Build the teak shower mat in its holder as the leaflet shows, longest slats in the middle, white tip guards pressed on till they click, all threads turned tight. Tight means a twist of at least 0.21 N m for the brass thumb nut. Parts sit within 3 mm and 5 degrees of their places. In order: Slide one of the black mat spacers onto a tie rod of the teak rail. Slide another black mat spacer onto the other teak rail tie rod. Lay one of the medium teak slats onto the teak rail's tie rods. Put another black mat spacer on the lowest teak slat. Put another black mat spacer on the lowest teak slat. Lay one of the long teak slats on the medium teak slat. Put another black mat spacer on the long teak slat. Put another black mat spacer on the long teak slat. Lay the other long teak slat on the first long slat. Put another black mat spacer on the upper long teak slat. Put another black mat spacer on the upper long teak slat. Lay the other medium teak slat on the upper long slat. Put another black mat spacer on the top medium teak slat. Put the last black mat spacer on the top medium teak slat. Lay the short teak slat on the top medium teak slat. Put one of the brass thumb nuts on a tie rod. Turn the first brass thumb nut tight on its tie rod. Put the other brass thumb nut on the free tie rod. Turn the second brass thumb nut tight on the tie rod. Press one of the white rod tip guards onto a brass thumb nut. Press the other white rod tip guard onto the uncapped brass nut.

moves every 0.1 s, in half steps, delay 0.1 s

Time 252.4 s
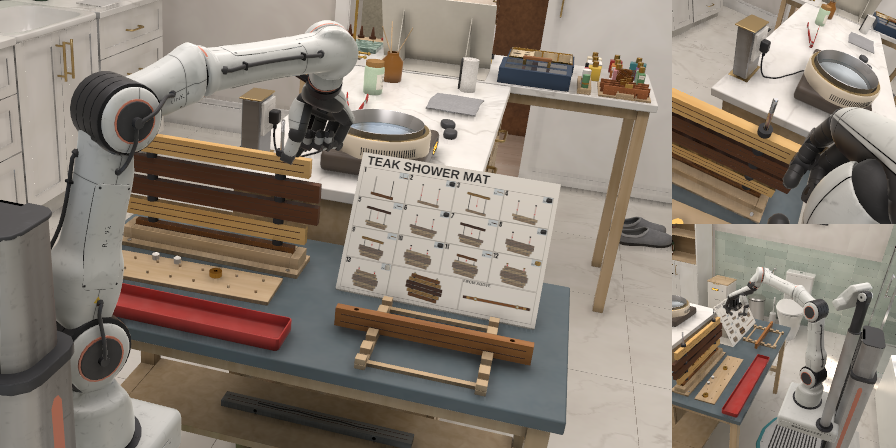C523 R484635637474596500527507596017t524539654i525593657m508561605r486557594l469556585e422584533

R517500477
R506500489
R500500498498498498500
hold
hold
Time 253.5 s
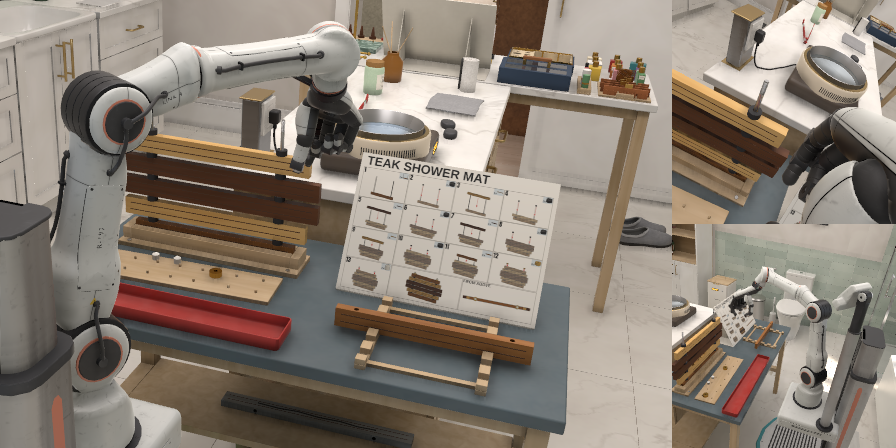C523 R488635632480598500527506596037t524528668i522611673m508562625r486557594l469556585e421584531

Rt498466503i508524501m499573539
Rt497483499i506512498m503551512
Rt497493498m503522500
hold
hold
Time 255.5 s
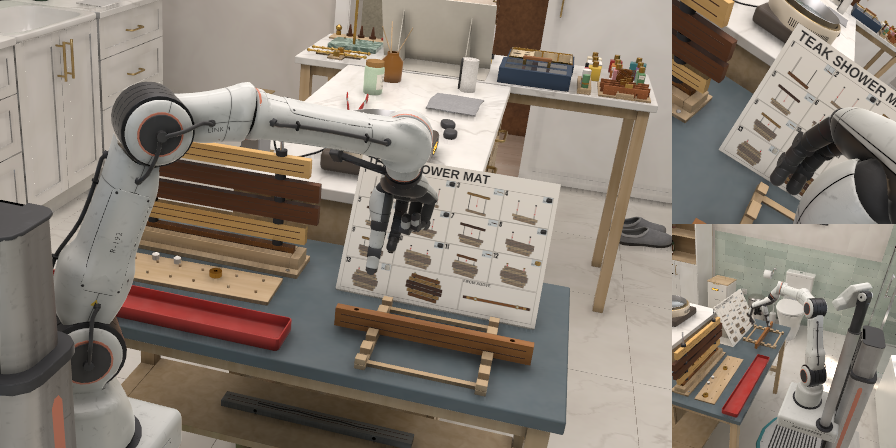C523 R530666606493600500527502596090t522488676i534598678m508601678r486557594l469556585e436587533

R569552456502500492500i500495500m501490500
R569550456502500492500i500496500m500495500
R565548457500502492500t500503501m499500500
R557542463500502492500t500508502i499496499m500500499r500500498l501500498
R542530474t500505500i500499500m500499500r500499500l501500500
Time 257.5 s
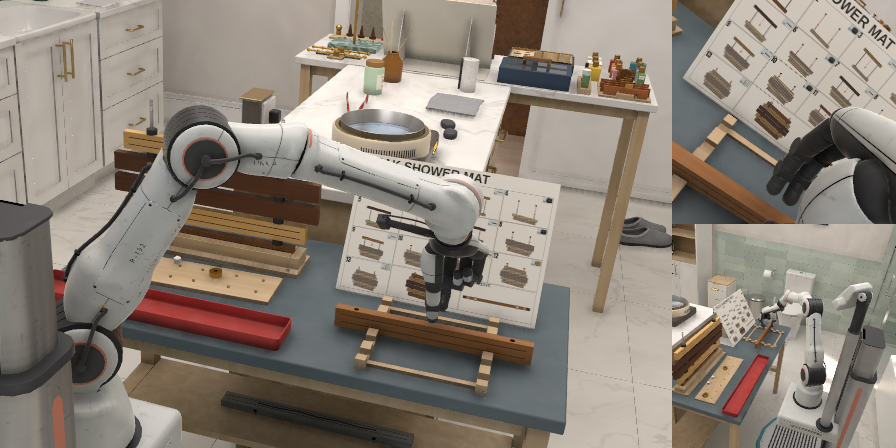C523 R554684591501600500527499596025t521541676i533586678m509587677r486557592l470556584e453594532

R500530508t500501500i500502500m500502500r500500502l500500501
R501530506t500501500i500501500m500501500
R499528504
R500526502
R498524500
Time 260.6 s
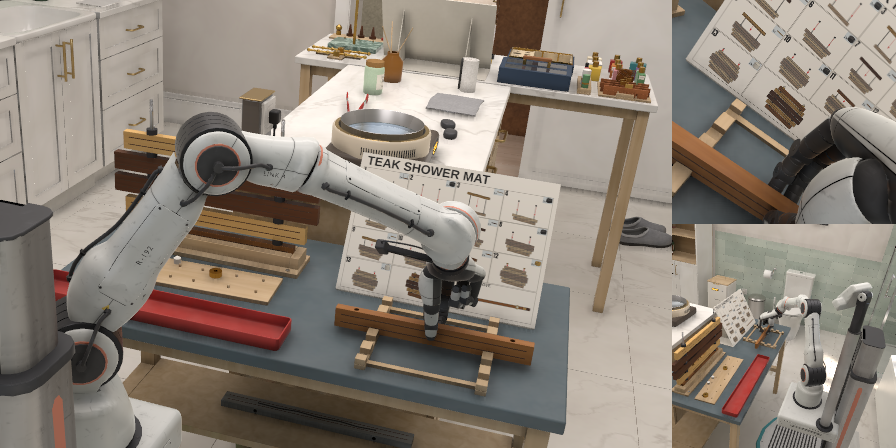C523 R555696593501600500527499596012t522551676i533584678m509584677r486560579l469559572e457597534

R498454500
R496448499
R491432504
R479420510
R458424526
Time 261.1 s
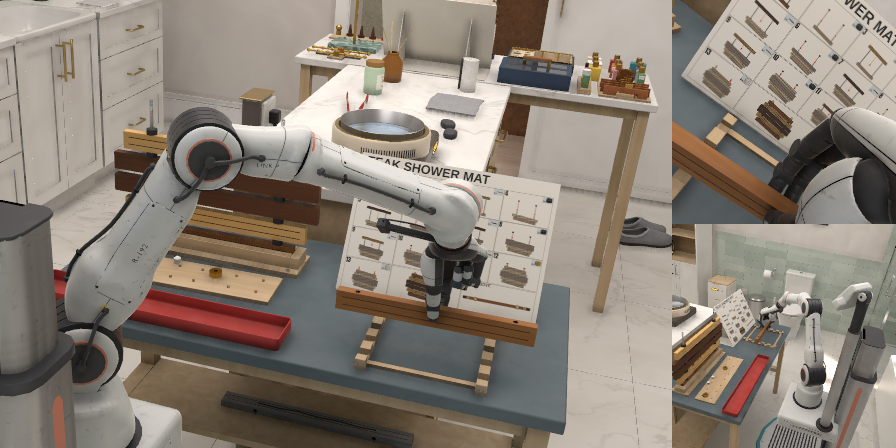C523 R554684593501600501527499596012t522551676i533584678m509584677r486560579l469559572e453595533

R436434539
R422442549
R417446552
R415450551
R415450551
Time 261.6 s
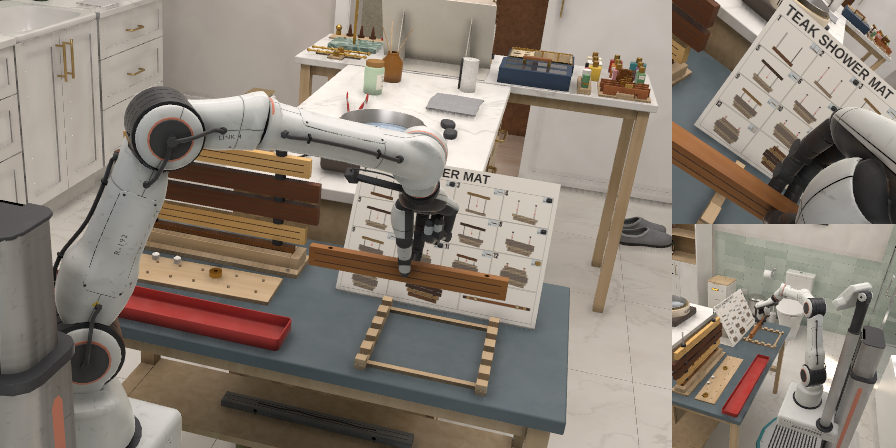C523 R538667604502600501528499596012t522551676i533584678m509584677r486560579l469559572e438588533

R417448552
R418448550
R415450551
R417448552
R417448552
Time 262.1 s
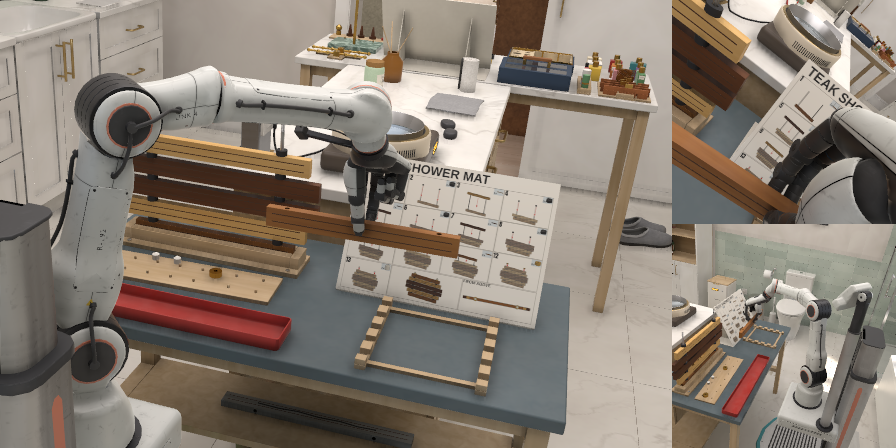C523 R516654618502600500528499596012t522551676i533584678m509584677r486560579l469559572e423584530

R418448550
R418450550
R418450550
R417448552i498483494m499484492r500501500
R418450550
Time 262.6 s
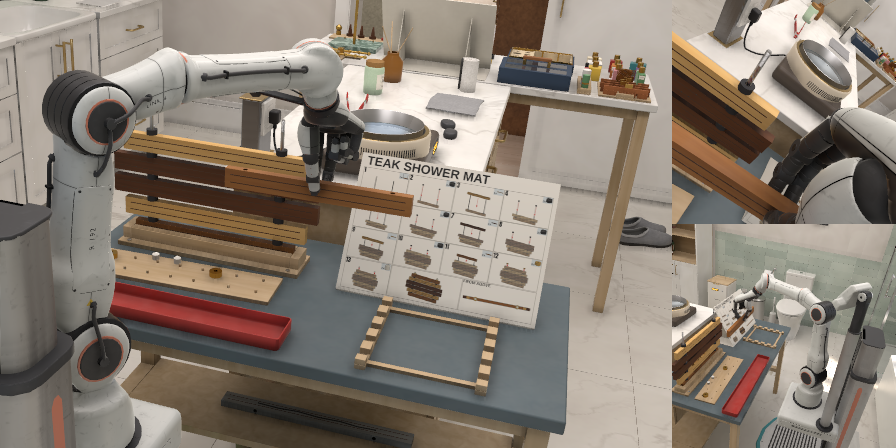C523 R493641632501600500527499596012t522551676i533584678m509584677r486560579l469559572e415583527

R418448550
R418450550
R420450550
R418450550
R418448550
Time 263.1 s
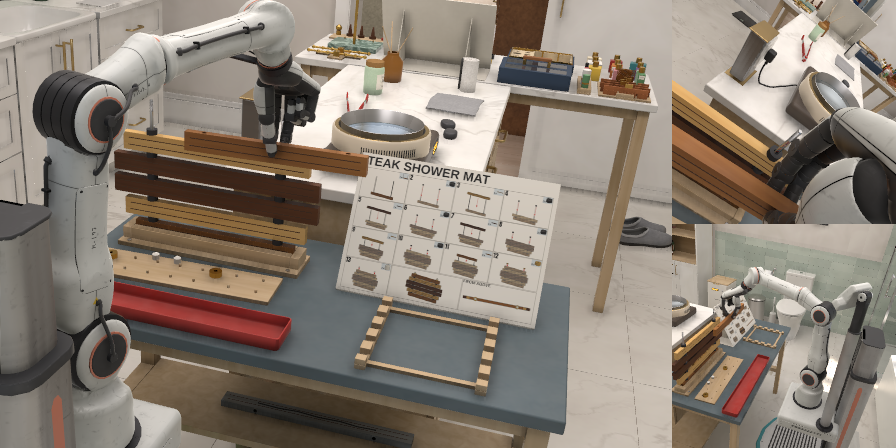C523 R471628646501600500527500596012t522551676i534583678m510584677r486561580l469559572e413583527

R418450550502498502500
R420450550
R419452552
R425454555
R436460560
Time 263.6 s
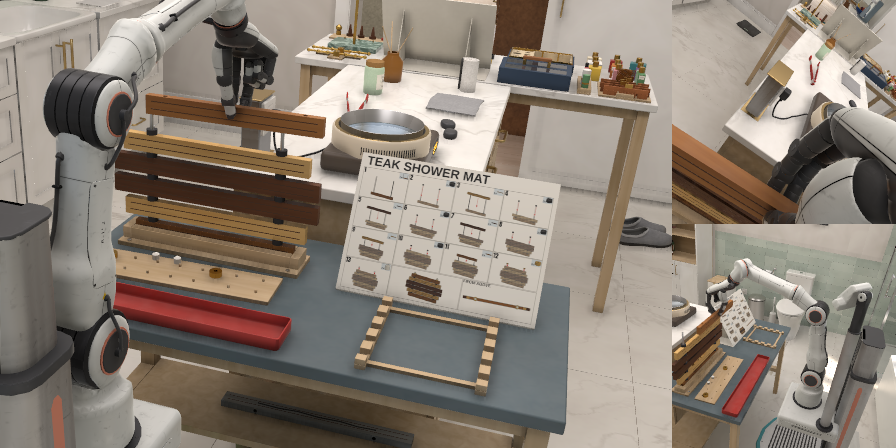C523 R449615661500600500527500596012t522551676i534583678m510584677r486561580l469559572e414584534

R459472565
R479486567
R496498556
R506502540m498483491
R506500518
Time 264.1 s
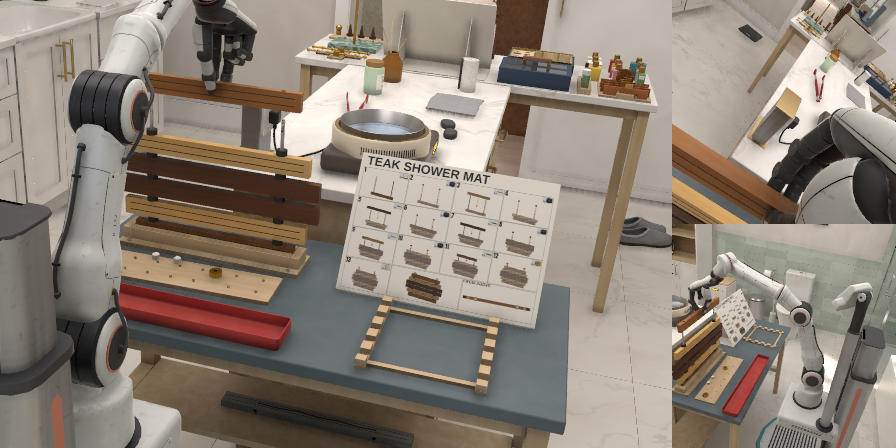C523 R439609678500600500526500596012t522551676i534583678m510584677r486561580l469559572e417589553

hold
hold
R502496498
hold
hold
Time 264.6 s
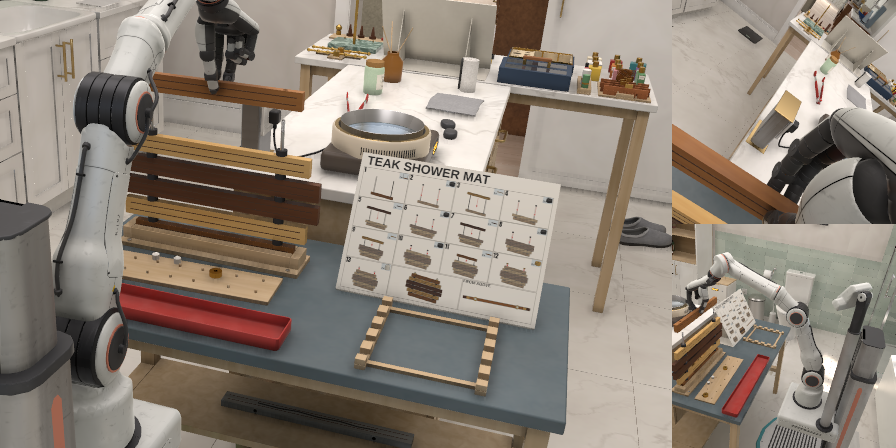C523 R440609681500600500526500596012t522551676i534583678m509584677r486561580l469559572e417590556

hold
hold
R501498496
R503498495
hold
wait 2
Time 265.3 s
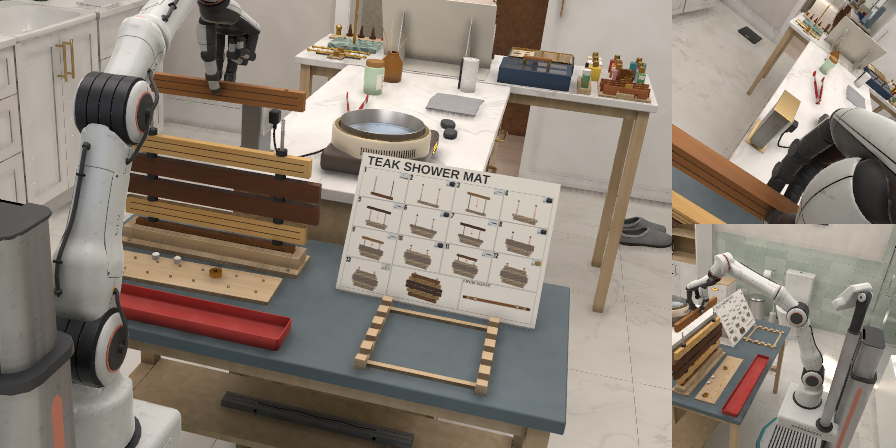C523 R440610680500600501526500596012t522551676i534583678m509584677r486561580l469559572e417590555

R499498496
R499502494502498500500
R500506492
R500506492
R500506492
R499506494502500500500
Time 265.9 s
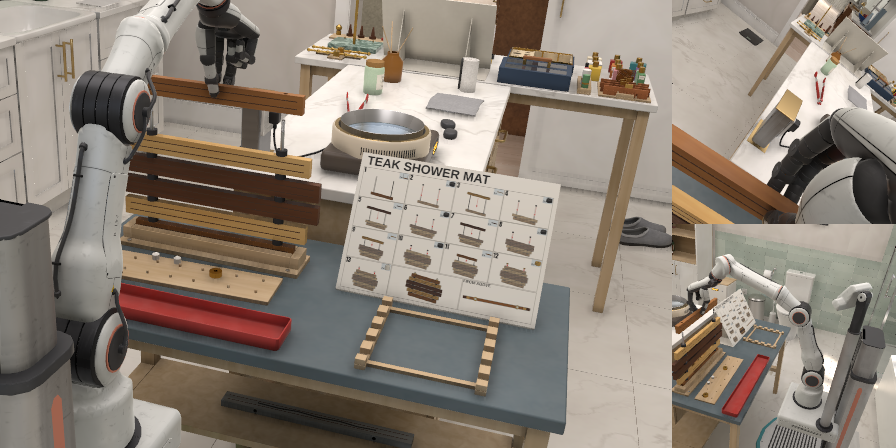C523 R440611679500600501526499597012t522551676i534583678m509584677r486561580l469559572e417588553

R500506492502502500500
R499506494
R501508496500504500500
R501508496
R499508496
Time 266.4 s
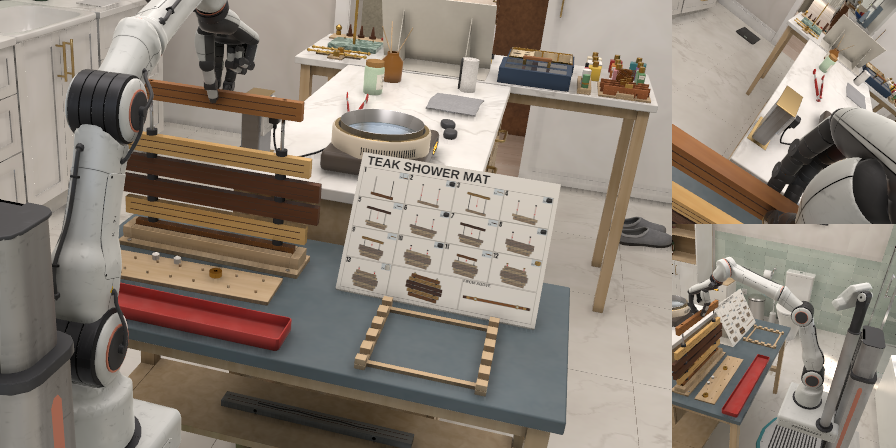C523 R440614678499600502528498596012t522551676i534583678m509584677r486561580l469559572e416587550

R500506498
R500508498
R501508496
R501506496
R500506498
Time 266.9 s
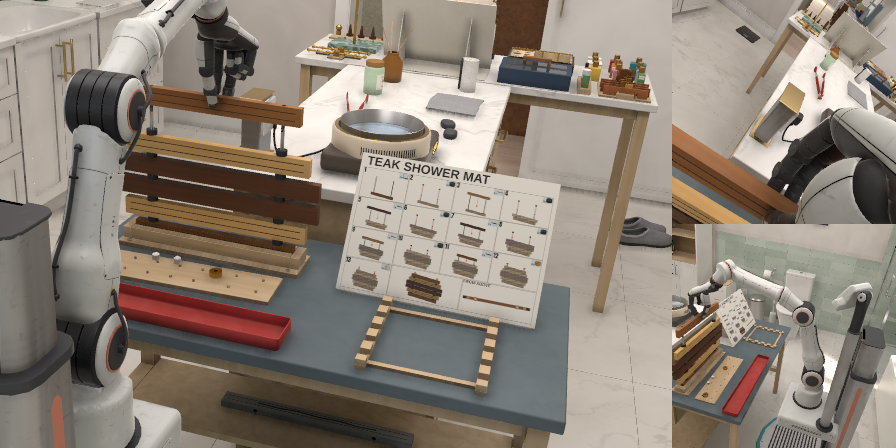C523 R440617678499600502528498596012t522551676i534583678m509584677r486561580l469559572e416587549

R500508498
R500508498
R501508496
R501508496
R501508496
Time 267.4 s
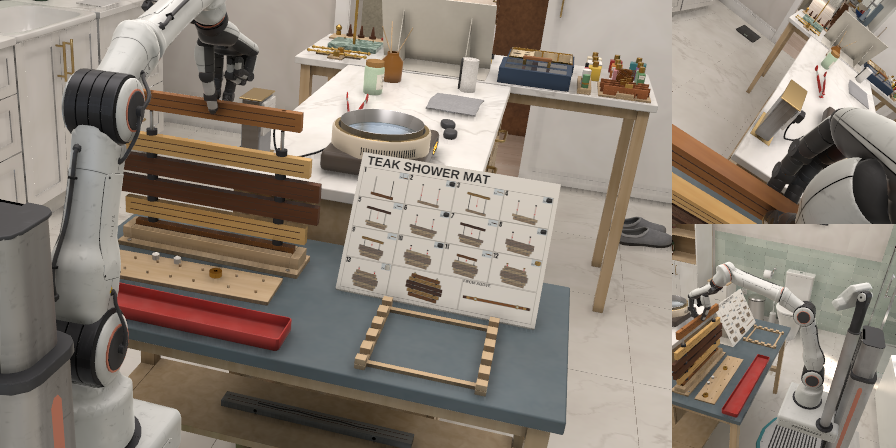C523 R440620678499600502528498596012t522551676i534583678m509584677r486561580l469559572e416587548

R500506498
R500504498
R500496498
hold
hold
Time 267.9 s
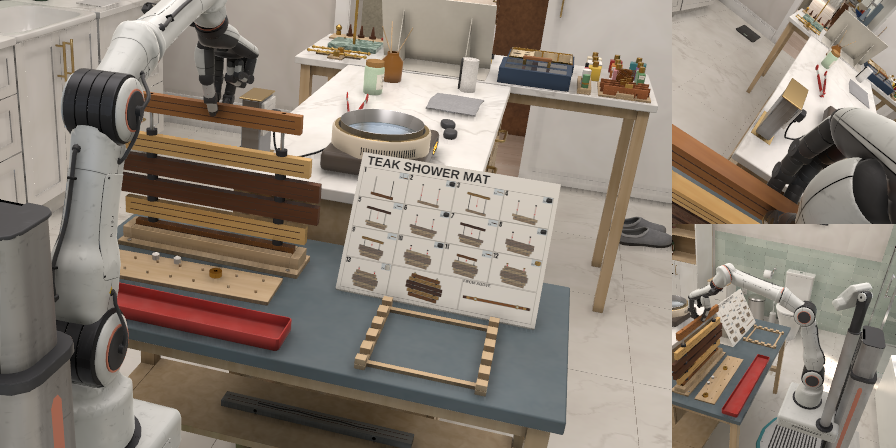C523 R440621678499600502528498596012t522551676i534583678m509584677r486561580l469559572e415586547

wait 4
R498492498
Rt505531488i496483494
R498496498
R500502498
R500506498
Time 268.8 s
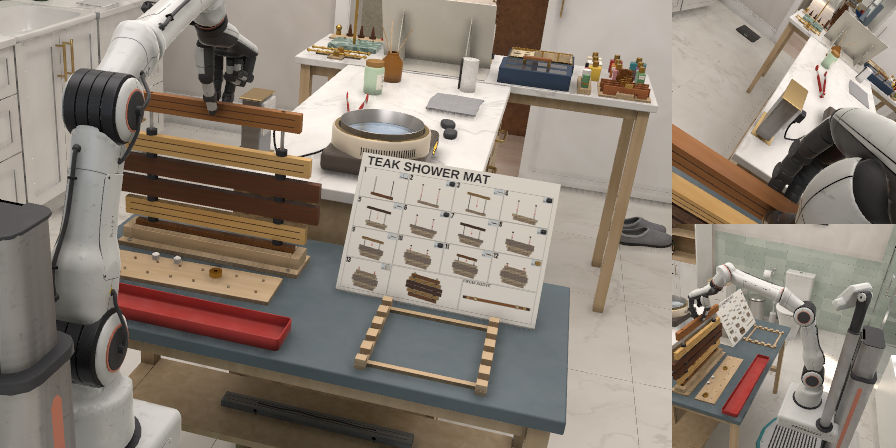C523 R440621679499600502528498596012t522551676i534583678m509584677r486561580l469559572e415587547

R500506498
R500496498
hold
hold
R501498496
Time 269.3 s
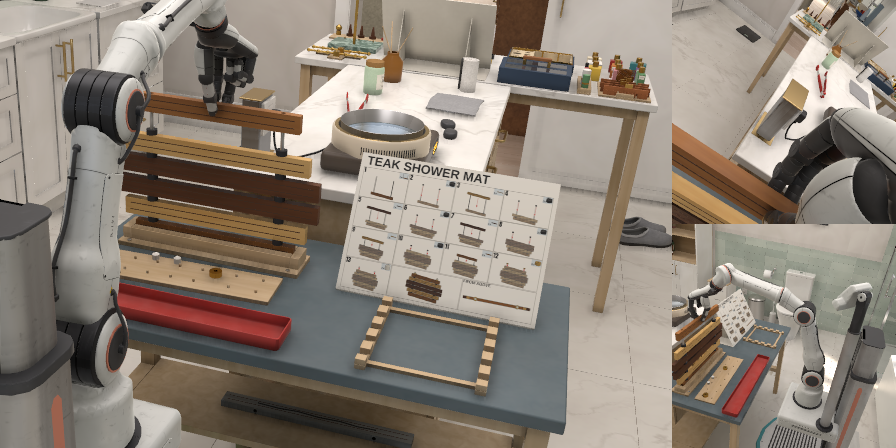C523 R440621679499600502528498596012t522551676i533583678m509584677r486561580l469559572e415587548

hold
hold
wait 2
R500494498500498500500
R500490498
R501494496
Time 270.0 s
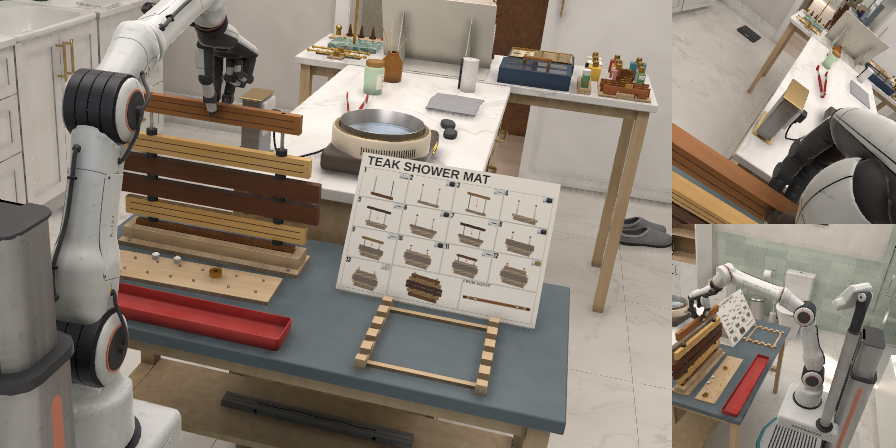C523 R439621679499600502527498596012t522551676i533583678m509584677r486561580l469559572e416587547

R501502496
R500506498
R500504498
hold
hold
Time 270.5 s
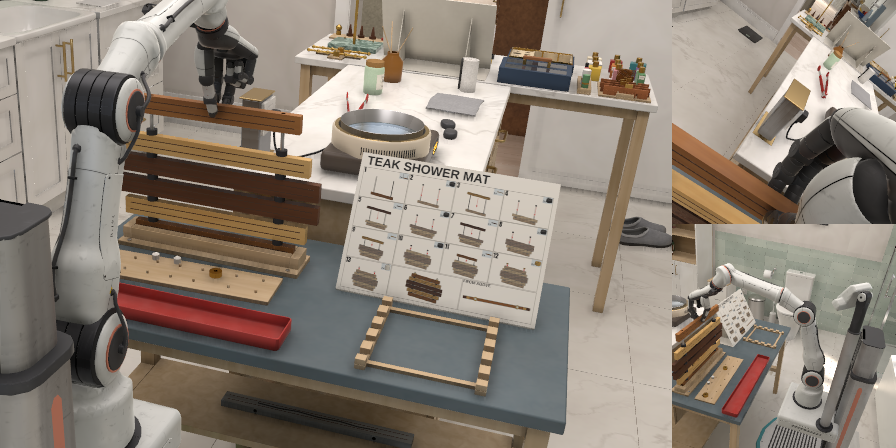C523 R440622679499600502527499596012t522551676i533583678m509584677r486561580l469559572e416587547

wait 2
R498494498498498498500
hold
R500498498500500502500
R503500497501500504500
R503500497
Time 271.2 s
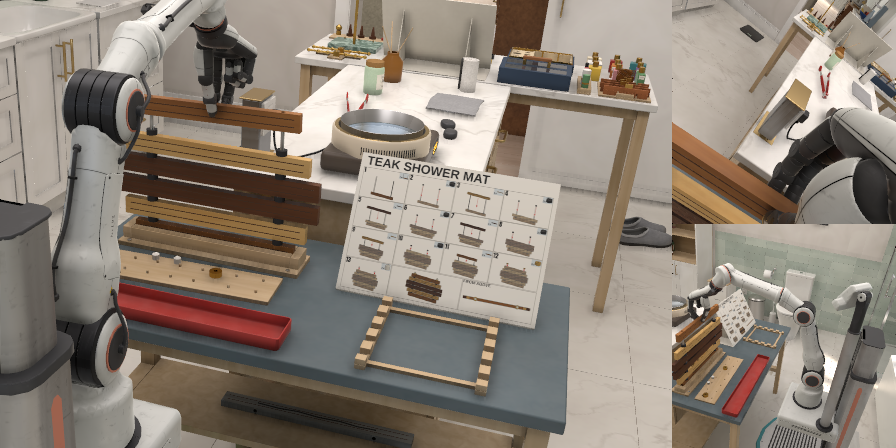C523 R439622679500600501526499597012t522551676i533583678m509584677r486561580l469559572e416587548

R503500497502500502500
R500500498501500504500
R501500496
hold
Rt503531487i497482493m499484492
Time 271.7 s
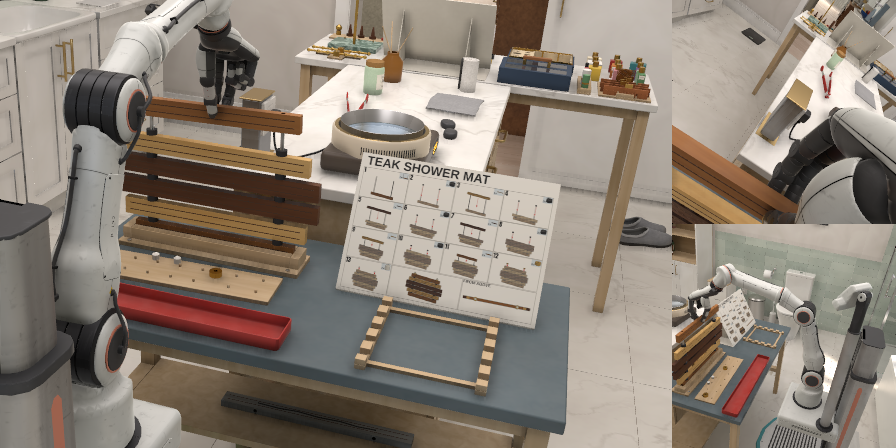C523 R440622679497600502526499597012t522550676i533584678m509583677r486561580l469559572e416587547

hold
hold
R500496498
R498494500498498500500
hold
hold
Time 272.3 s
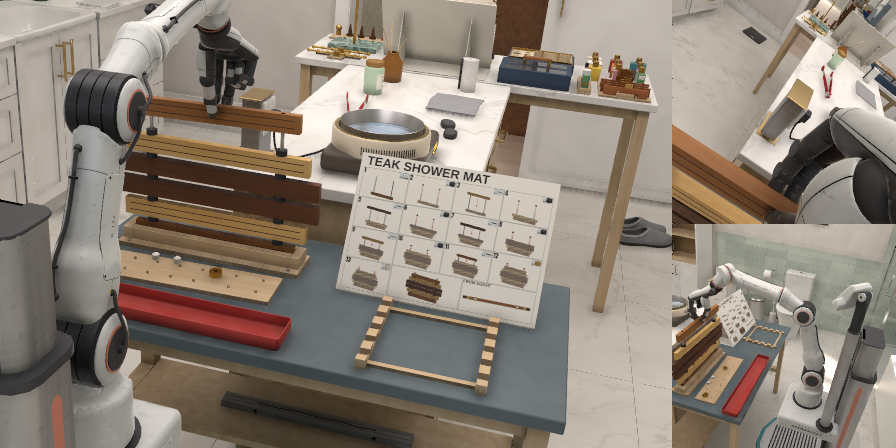C523 R439622679497600501525500597012t522550676i533583678m509583677r486561580l469559572e416587548

R503498497502500502500
R503500497501500504500
R503500497501500504500
hold
R503498497502500502500
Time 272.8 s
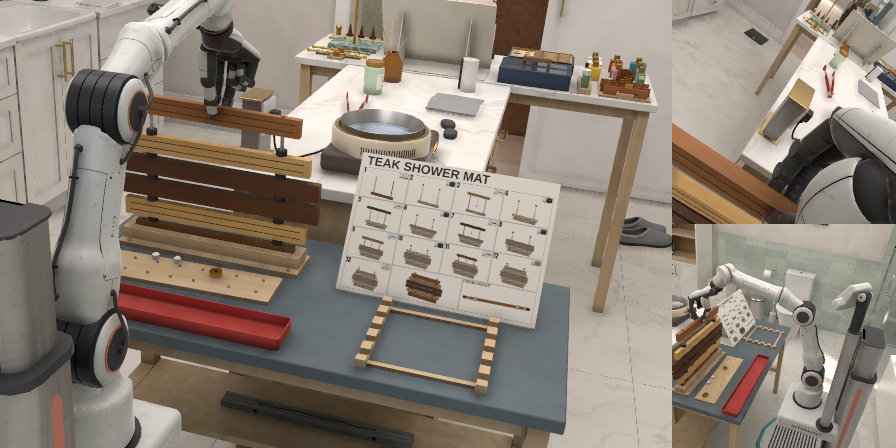C523 R440623679495600501525500597012t522550676i533583678m509583677r486561580l469559572e416587548

R503498497502500502500
R503500497502500502500
R500498498
hold
hold
hold
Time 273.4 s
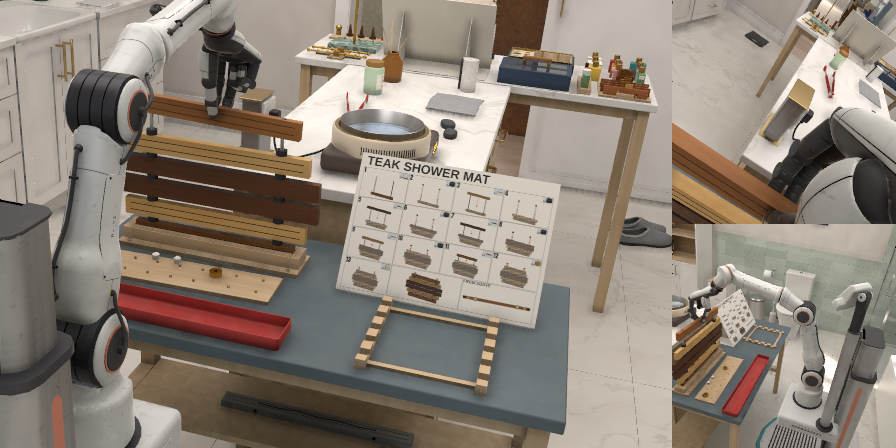C523 R440623679493600502525500597012t522550676i533583678m509583677r486561580l469559572e417587548

R499506496501500496500
R498514498499500494500
R498520498499500496500
R500524498
R501524496
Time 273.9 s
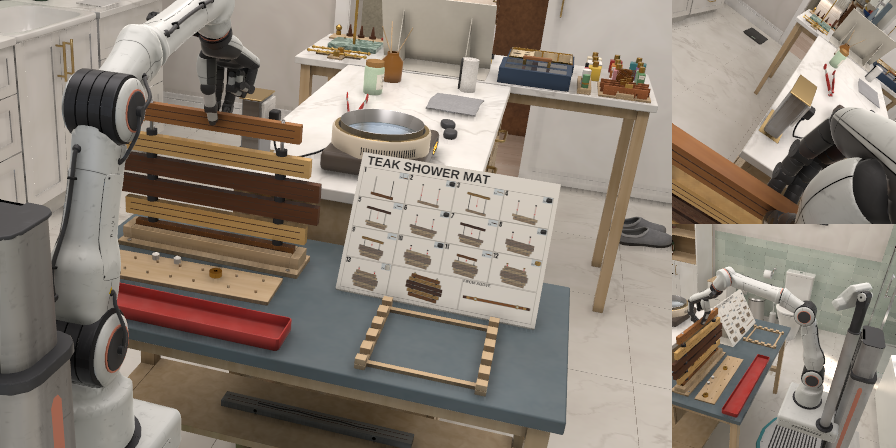C523 R440627679496600501525500597012t522550676i533583678m509583677r486561580l469559572e416586547

R499520496
R499510496
R500502498
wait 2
Rt502524492i498487496m499488495
Rt501508498i499496499m499496499
Rt500499500i500501500m500501500
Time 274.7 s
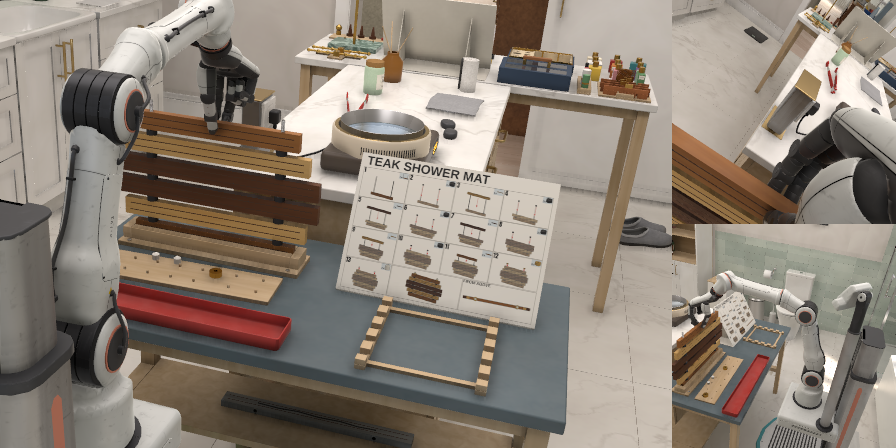C523 R440631679496600502525499597012t522550676i534583678m510583677r486561580l469559572e416586546

Rt500499500i500501500
Rt500499499i500502499m500502499
Rt500499500i500502500m500502500
Rt500495500i500506500m500506500r500499502l500499502
Rt500493500i500507500m500507500r500500505
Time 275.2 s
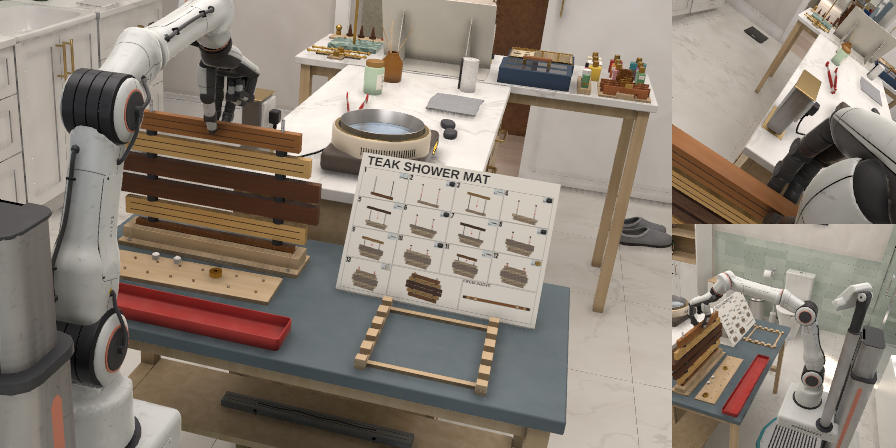C523 R440631679496600502525499597018t522547676i534586678m509586677r486561580l469559572e416586546

Rm500505501r500498505l501497507
Rt500497500r500497509l501499504
R500496498l502497505
R500488498r500499507l501498504
R499476496r500500503l501498504
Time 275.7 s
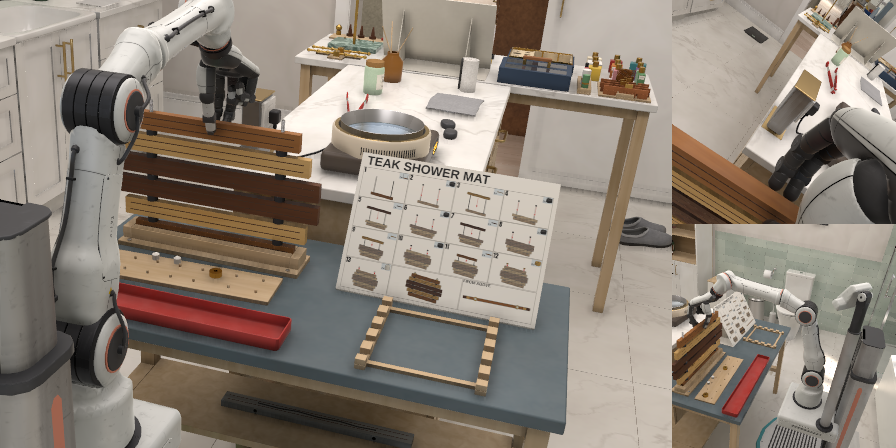C523 R440631679496600502525499597031t522540676i534593678m509593678r486557590l470556579e416586546

R499464494r500500503
R498456489l500501502
R499462487
R497472487
R498486489l500500501
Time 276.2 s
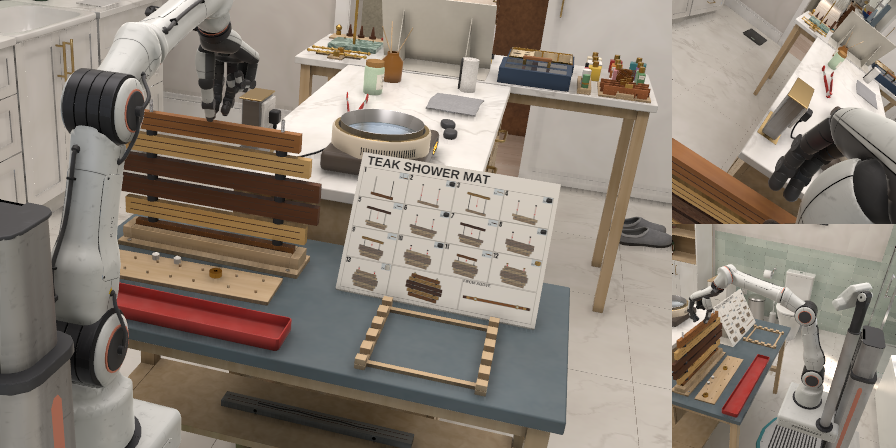C523 R439622677496600502525499597032t522540676i534593678m509593678r486557594l470555584e416586546

hold
R500498498
hold
hold
hold
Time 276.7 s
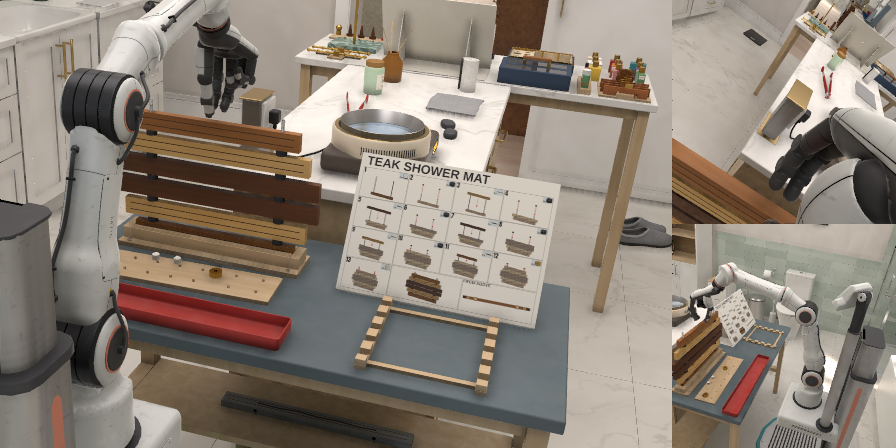C523 R439621676496600502525499597032t522540676i534593678m509593678r486557594l470555585e416586545

Rt500498501i500503501
Rt499487503i498516504m498489492
Rt499469503i496531503m498471466
Rt500454499i492540499m499470442
Rt501463497i493538495m501484448
Rt501475496i493523495m501500467
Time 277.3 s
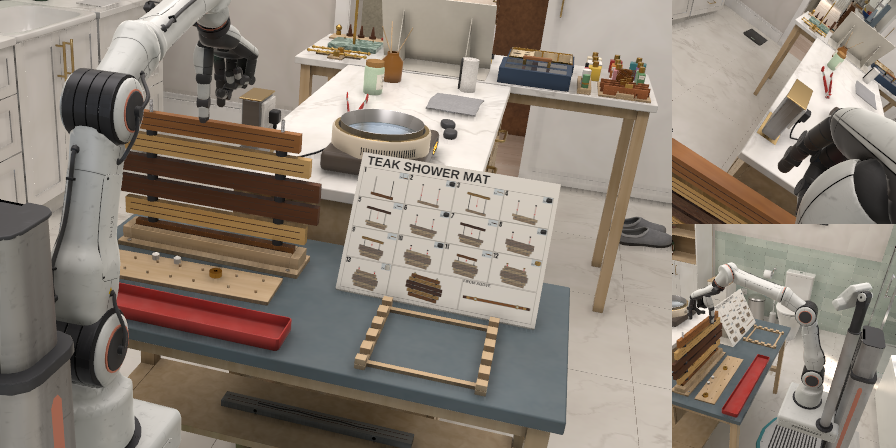C523 R439621676496600502525499597074t521501678i527632680m508561629r486557594l470555585e416586546

Ri495510497m501501486
Rm501500493
Ri499502499
hold
R498498489t500505501i500495501
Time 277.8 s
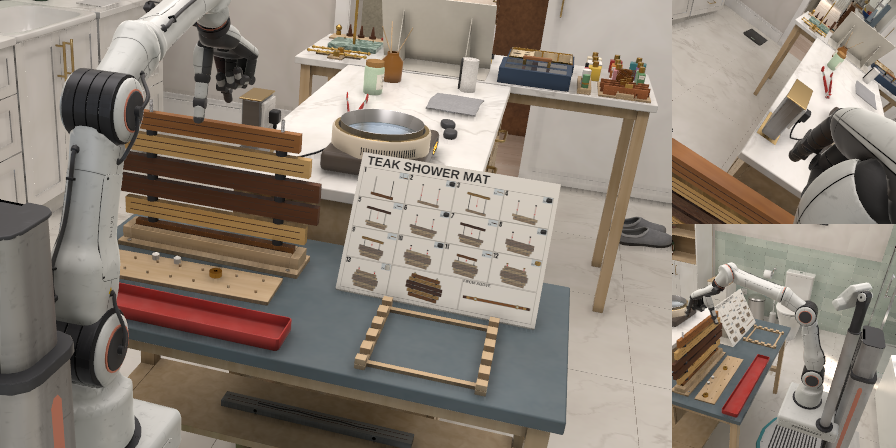C523 R439621676496600502525499597099t522485675i521648676m509562606r486557594l470555585e416586546

R495498474t500510501i500490502
R489496455t500513501i500486502
R484496433t500513500i500486501
R479500418t500512500i500488500
R479508409t500512500i500490500
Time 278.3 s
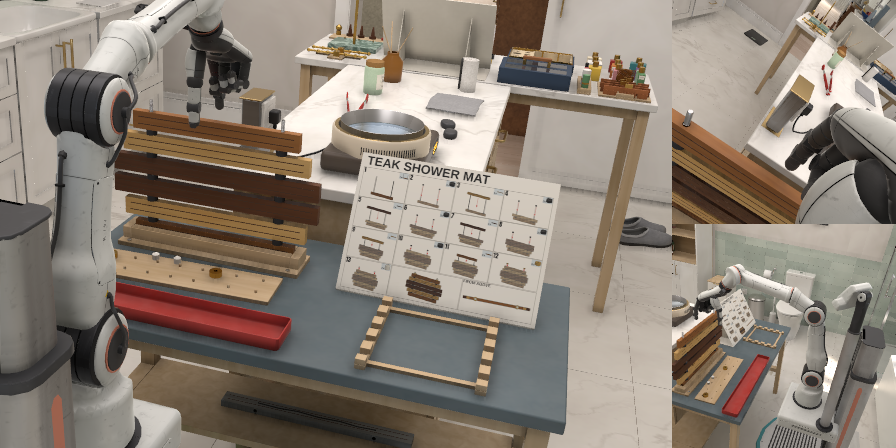C523 R436621665496600502525499597074t522501677i521630678m509562606r486557594l470555585e413584536

R483528417498496498500t500513500i500490500
R492552433498494498500t500512500i500489500
R502576455496492499500t500510499i500489498
R509590475496490499500t500509495i500489490
R514598485498490500500t500509487i501488481
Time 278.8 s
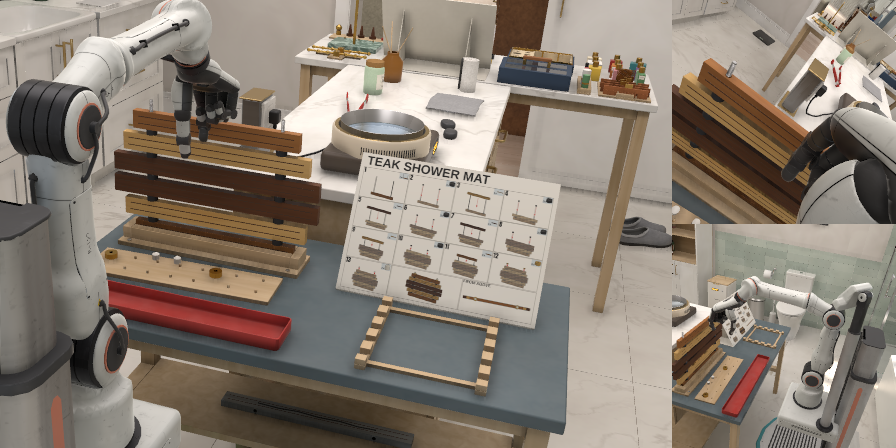C523 R433634648498600502521499598047t522519676i522612677m509562606r486557594l470555585e408583515

R515600487500490500500t501509483i502490481
R514600485500490500500t500503490i502490489
R514600485498490498500t501504491i501497497
R515598487500490498500t501505494i501496500
R515600487500490498500i500498500
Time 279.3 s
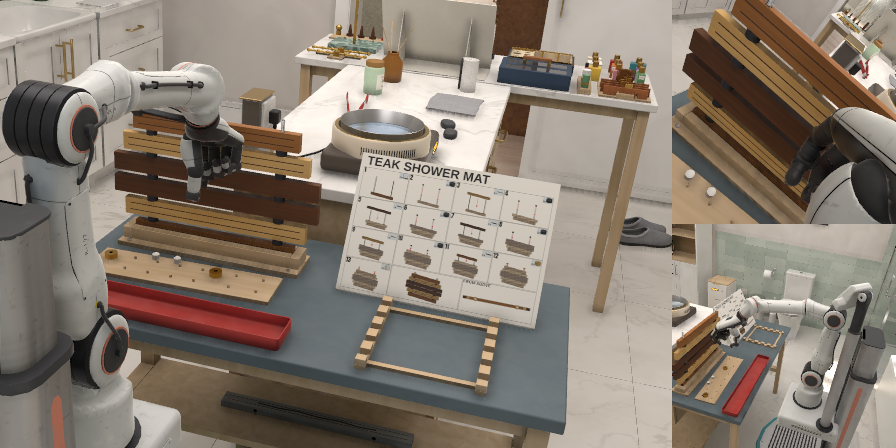C523 R437661644499600501511499599028t523531658i524597656m509562606r486557594l470555585e407583514

R513600486500490498500
R513598486500490498500t500502500
R513596486500490498500t500504500
R513588486500492498500i500498499m500500499r500500499l500500499
R511574488502492498500i500500499m499500500l501500500
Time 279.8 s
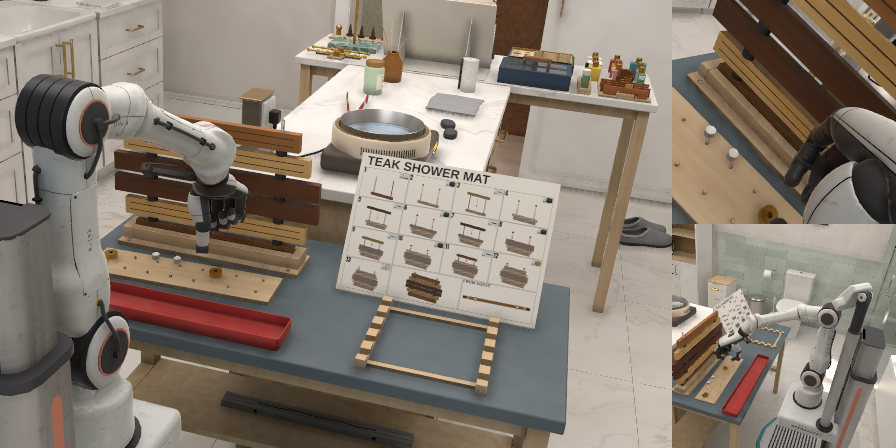C523 R441688641500600500501500600021t523537655i524595656m509562606r486557594l470555585e409583520

R508552492502494500500i500501500
R503528495
R500510498
Rm501500500
Ri500499500
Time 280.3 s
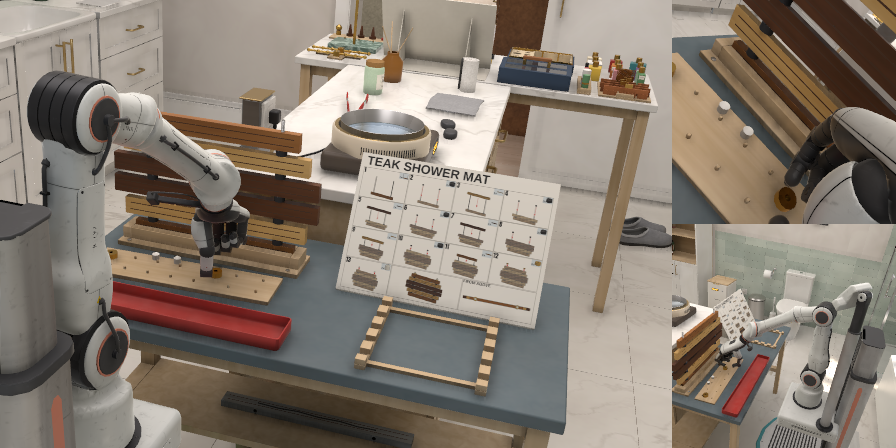C523 R442698640500600501498499600019t524538654i524596656m509562605r486557593l470555584e412583525

hold
hold
hold
R500500500
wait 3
R508506510
R516516522
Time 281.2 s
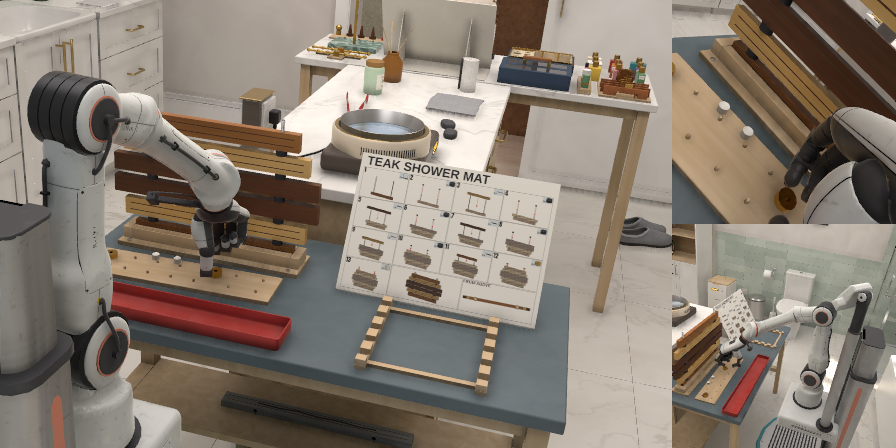C523 R442698640500600501498499600019t524538654i524595656m509562605r486557593l470555584e412583525

R519524525
R516526522
R512526513
R505524503
R500514498
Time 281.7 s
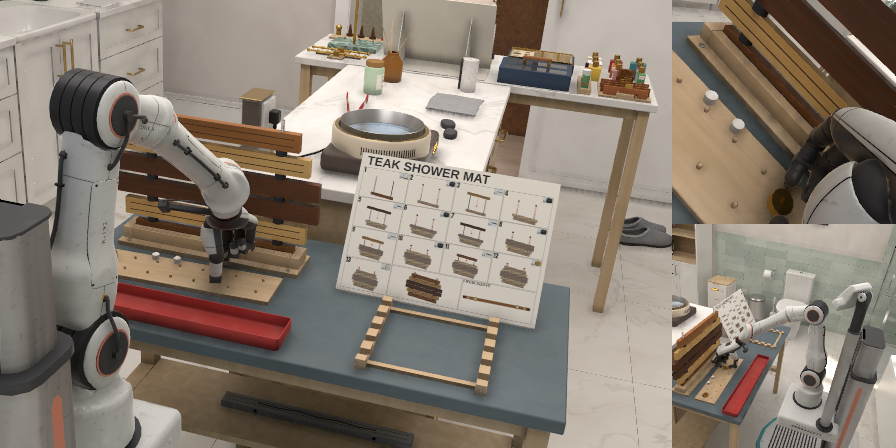C523 R446705646500600500498500600019t524538654i524595656m509562605r486557593l470555584e416584534

R500504498
hold
Rt501502500i500498500
Rt501504500i500496500
Rt501504500
Rt500503500i500496500
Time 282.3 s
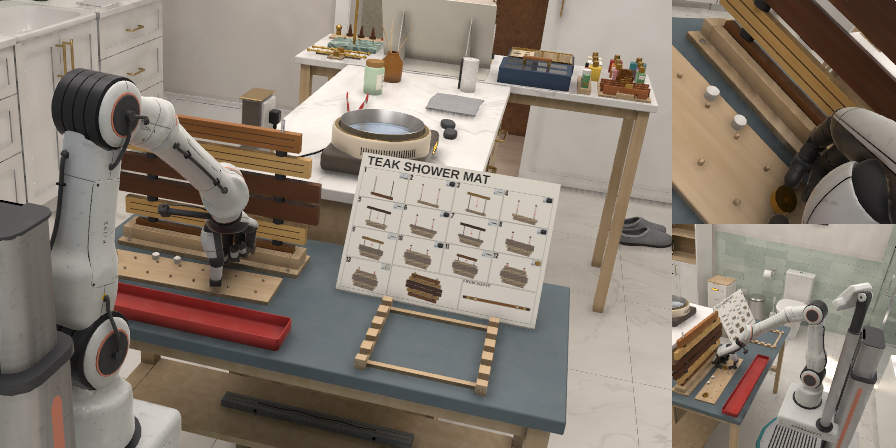C523 R446706646500600501498499600016t524540654i524593656m509562605r486557593l470555584e416584535

Rt500502500i501496500
Rt500502500i501495500
Rt500502500i500499500
Rt500500499i500499499
Rt500502498i500497498m500500496r500501497l500501497
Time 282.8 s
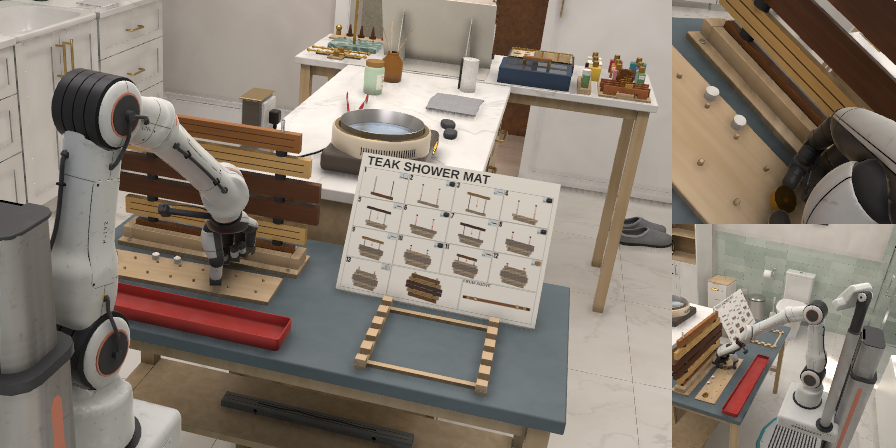C523 R446706646500600501498499600011t524543655i525589657m509561605r486557593l470555584e416584535

Rt501505497i501494497m500499495r500500496l501500496
Ri501494498r500500496l501501496
Rt501506498i501494498m500500495r499500496l501501496
Rm500500495r499500496
Rt501506499i501494498m500500496r500501496l500501497
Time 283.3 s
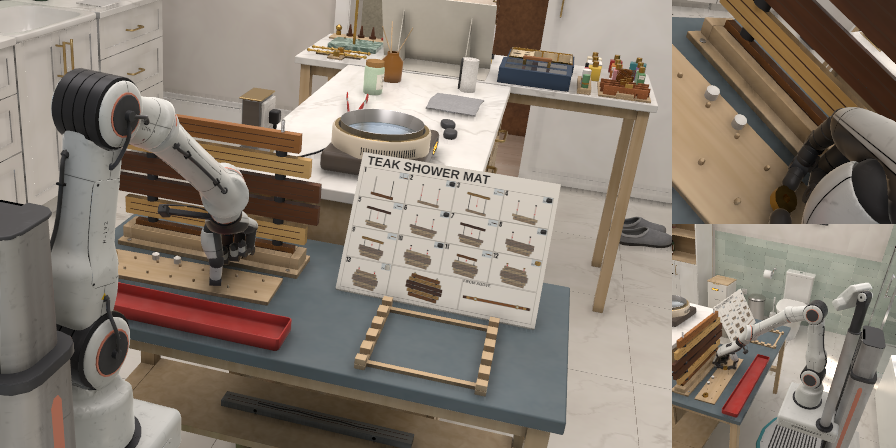C523 R446707645500600501498499600009t525544653i525588655m509561600r486557589l471556579e416584535

Rm500500496r500501496l500501497
R500496500t501507498m500500496r500501496l500501497
R500484500
R500468500i501493498m500501497r500501497l500501497
R502454498
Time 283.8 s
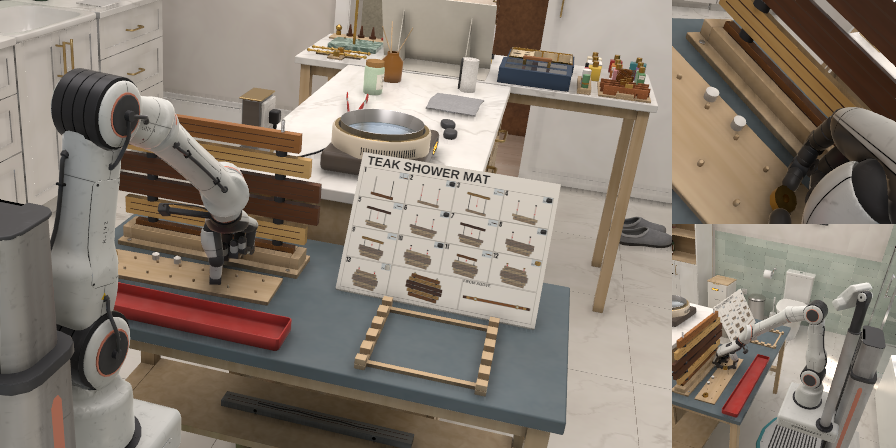C523 R446705646500600501498499600009t525544654i525588656m509561593r486558583l470558575e416584535

R507446497500502500500m500502498r499502498l500501498
R519432498500504500500
R527418498498508500500m500502498r499502499
R533410497498510500500
R536406495500510500500
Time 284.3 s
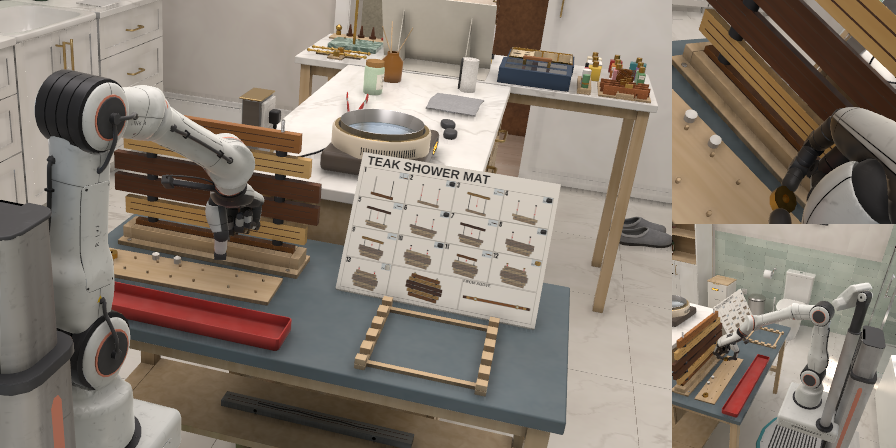C523 R450689645501600501501499600010t525544654i525587656m509564590r486560580l469559572e413583527

R538402496500510500500
R538400496498510500500
R538402496498510500500
R537402498498510500500
R537402498498512500500
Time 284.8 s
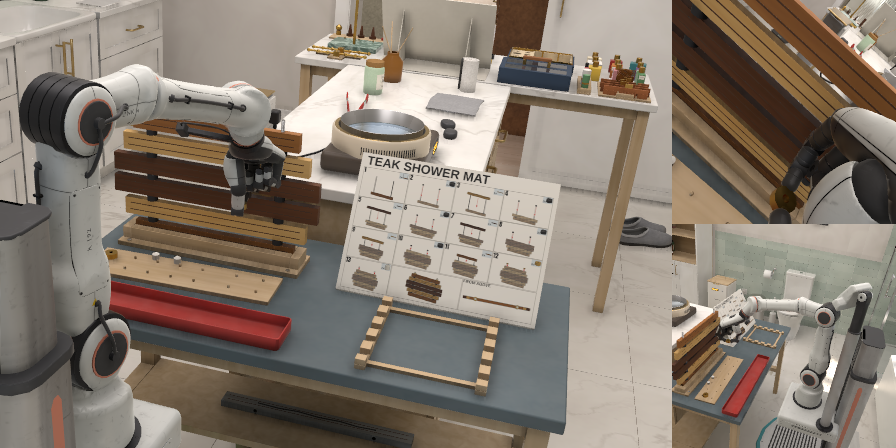C523 R459663644501600502511498599011t525544654i525587656m509564589r485561580l469559572e410583522

R537402498498512500500
R537402498498510500500
R537404498498510500500
R537410508500510500500
R538416521500508500500
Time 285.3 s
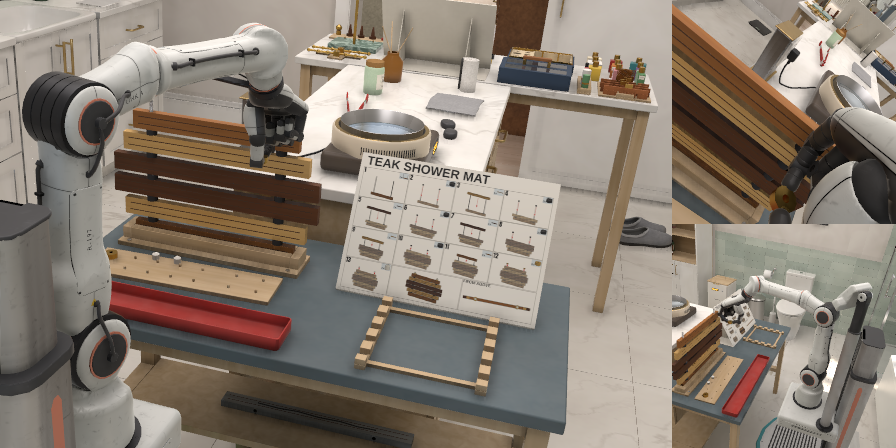C523 R469637643501600501521499598011t525544654i525587656m509564589r485561580l469559572e411583523

R536438532498506500500
R530460541498506500500
R522478550
R519488555
R518498557
